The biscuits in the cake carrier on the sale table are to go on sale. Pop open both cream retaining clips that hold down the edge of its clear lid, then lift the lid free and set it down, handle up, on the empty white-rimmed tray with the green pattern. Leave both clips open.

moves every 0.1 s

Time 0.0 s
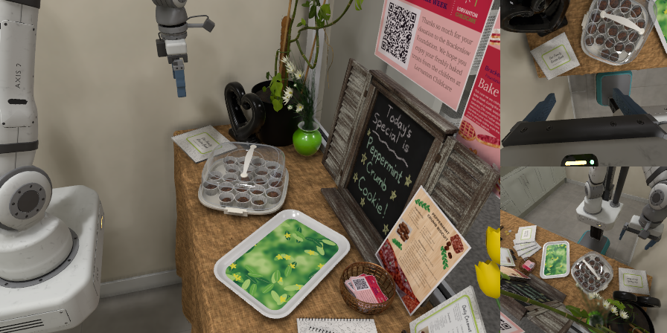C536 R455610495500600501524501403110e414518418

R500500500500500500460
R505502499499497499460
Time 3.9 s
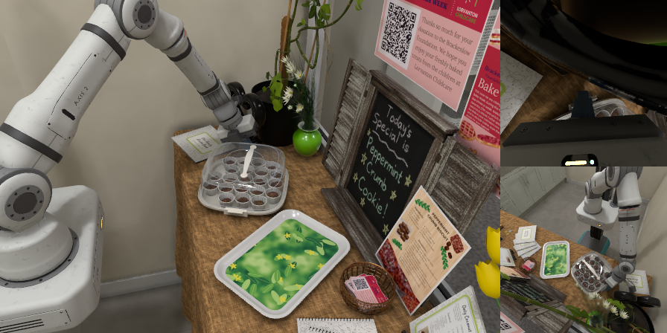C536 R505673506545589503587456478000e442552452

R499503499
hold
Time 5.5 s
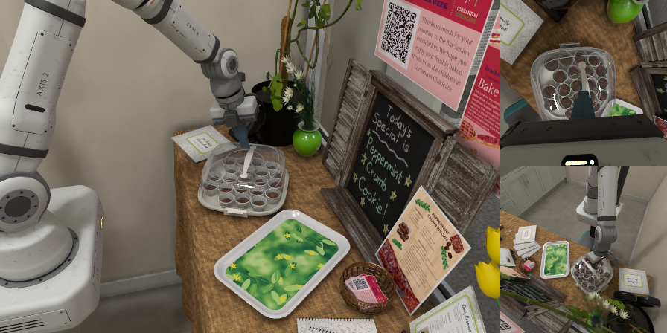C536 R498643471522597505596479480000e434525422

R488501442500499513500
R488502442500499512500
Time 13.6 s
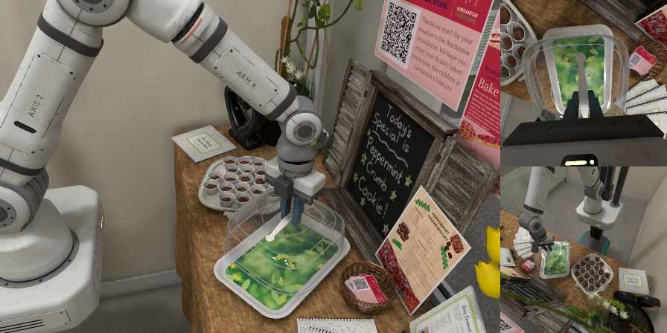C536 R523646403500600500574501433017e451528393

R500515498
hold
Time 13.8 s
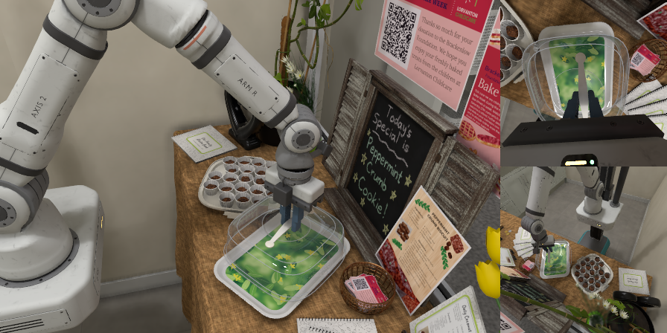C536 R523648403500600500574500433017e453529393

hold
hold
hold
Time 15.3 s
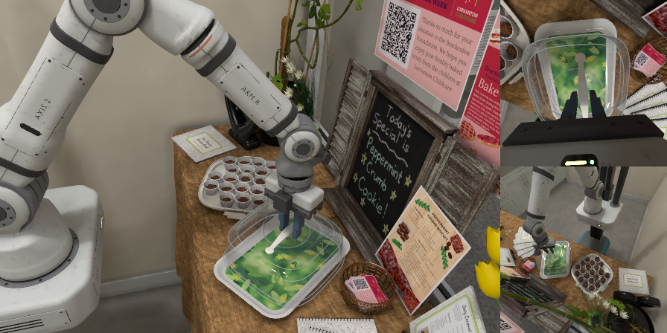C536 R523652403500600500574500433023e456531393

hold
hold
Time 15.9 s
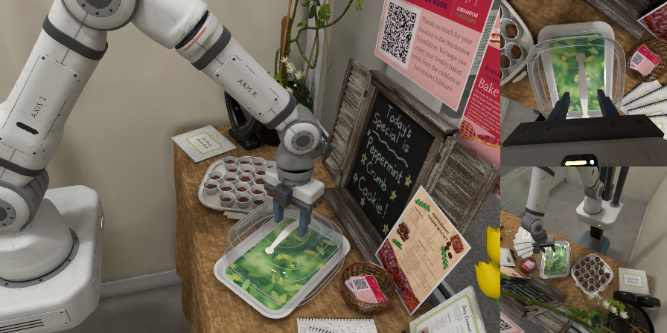C536 R523646403500600500574500433056e452528393

R489454498
R480455497
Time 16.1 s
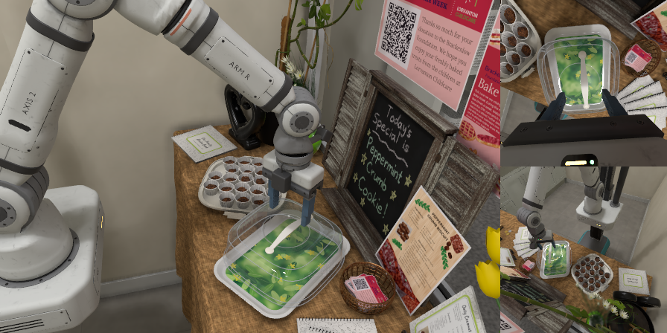C536 R521637402501600500574500433074e446524392

R475464497
R477475497
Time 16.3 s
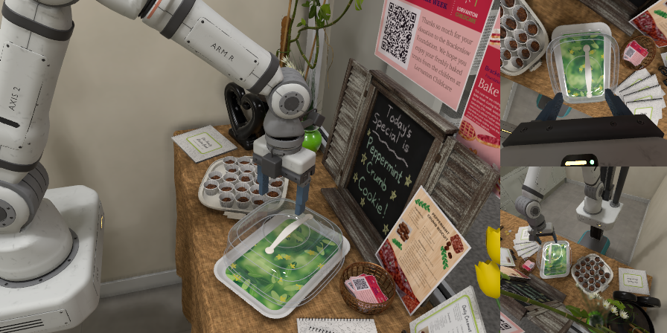C536 R516629402501600500574500433080e438520391

R484485498
hold
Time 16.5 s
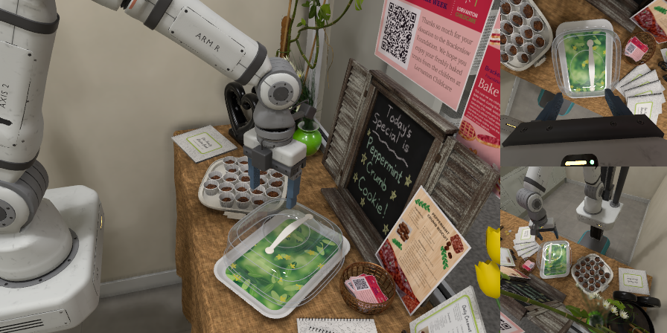C536 R513625401501600500574500433080e433518391

hold
hold
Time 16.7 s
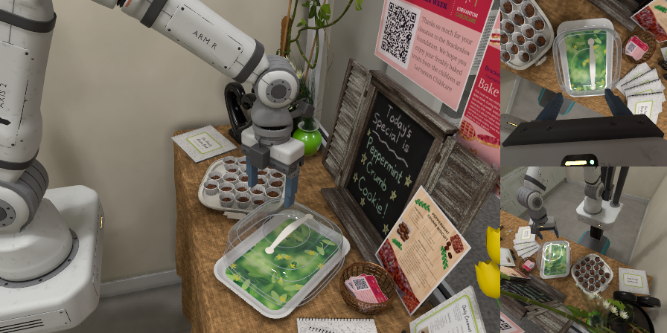C536 R512625401500600500574500433080e433518391

hold
hold
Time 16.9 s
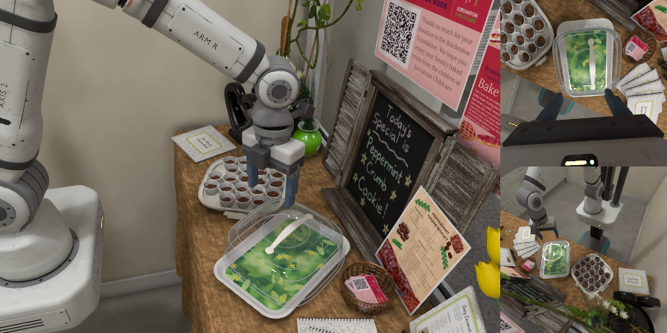C536 R512625401500600500575500433080e433518391

hold
hold
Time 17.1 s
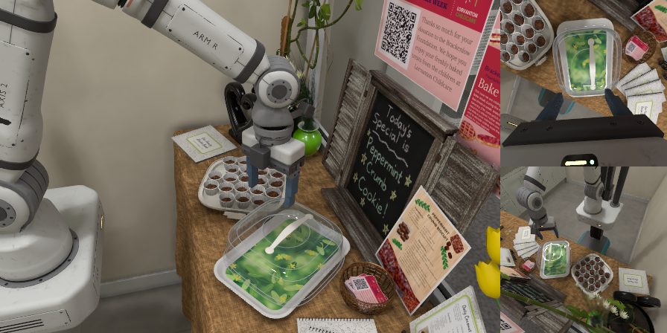C536 R512625401500600500575500433080e433518391

hold
hold
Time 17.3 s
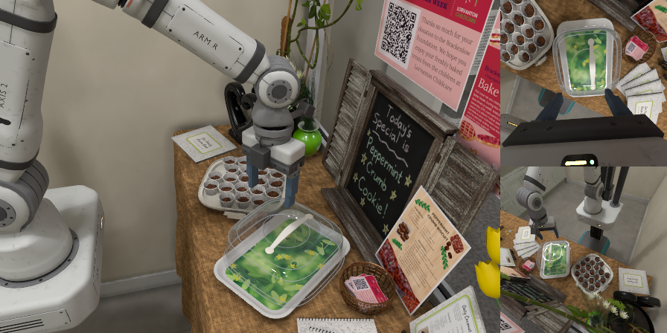C536 R512625401500600500575500433080e433518391

hold
hold
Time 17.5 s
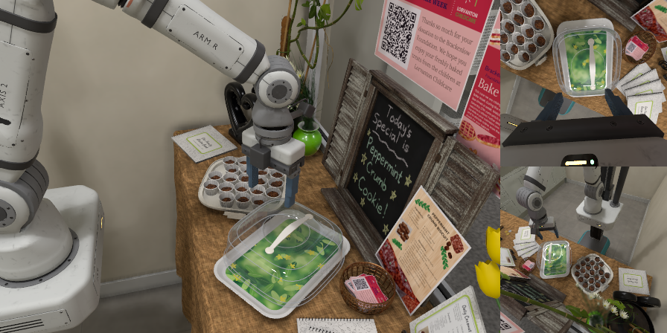C536 R512625401500600500575500433080e433518391

done
